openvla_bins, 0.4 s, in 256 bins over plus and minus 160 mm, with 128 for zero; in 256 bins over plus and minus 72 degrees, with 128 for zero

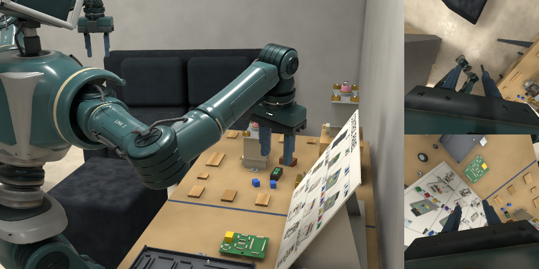R 157 42 979, 6 87 50, -70 -31 64, 48. L -352 -276 1570, 1 93 37, 100 0 -4, 49. Base. Camera 649, -3 -93 -37

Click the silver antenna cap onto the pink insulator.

147 143 85 136 188 162 112 128 128 128 128 128 128 114 128 128 128
